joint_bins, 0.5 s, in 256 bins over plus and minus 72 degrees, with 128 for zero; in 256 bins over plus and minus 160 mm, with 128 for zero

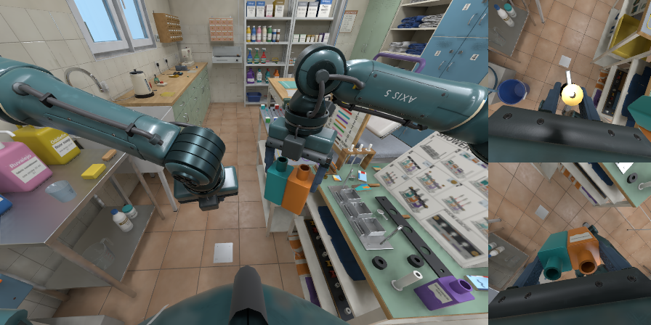R joints 100 33 -79 112 -76 102 -67, 378 -96 325, 1 0 -100, -54 -84 0, 95. L joints 118 27 -107 132 83 -81 116, 365 84 262, 41 8 -91, 21 -98 1, 33. Torso joints 457. Base. Head 1 39. Camera 112 3 576, 78 1 -63, 2 -100 0

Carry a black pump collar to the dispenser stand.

129 128 128 130 129 128 130 211 129 129 128 130 128 128 129 55 128 169 118 121 128 128
